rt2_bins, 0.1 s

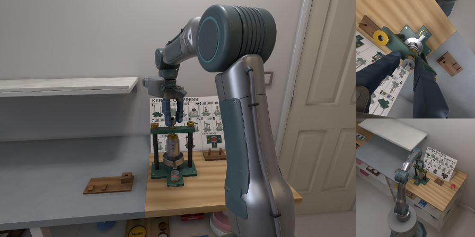R 526 143 237, 1 -1 -100, -46 89 -1, 35. Base. Camera -180 167 515, 93 -8 -35, -9 -100 -1

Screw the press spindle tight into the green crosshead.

0 130 128 128 128 128 97 206 128 128 128
